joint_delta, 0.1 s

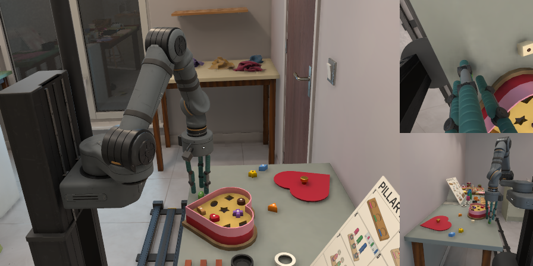R joints 49 -112 35 122 -6 27 -59, 306 164 40, 0 0 -100, 91 42 0, 34. Torso joints 741. Base. Camera 404 -950 696, -7 92 -38, 100 5 -6

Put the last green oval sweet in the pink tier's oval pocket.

R502500513500504486497500 B500500500
